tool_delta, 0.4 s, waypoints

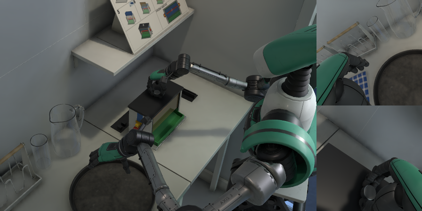R 63 1172 1295, 1 100 -3, -81 2 59, 20, tips 15 28 124, 23 63 125, 6 64 125, -10 43 56, -22 42 51. L -91 1116 864, 0 100 0, 94 0 -33, 96, tips 15 12 123, 21 -106 124, 4 -106 125, -13 -107 122, -28 -104 102. Base. Camera 1360, 4 69 72, 100 -6 0

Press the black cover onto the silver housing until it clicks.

R500500494500500500486t501511498i499496499m500495499r500500500l500500500 L500500500 B500500500
